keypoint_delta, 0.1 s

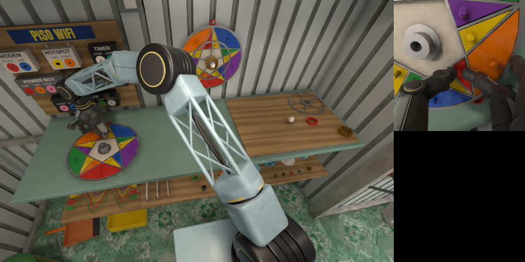R -473 689 593, 0 100 1, -87 0 50, 7, tips 0 -16 176, 30 94 176, 0 14 178, -30 100 175. Base. Camera 723, 0 75 66, 100 0 0

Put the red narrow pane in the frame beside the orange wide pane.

R500501500503500498496500502t500499500m500500500r500500500
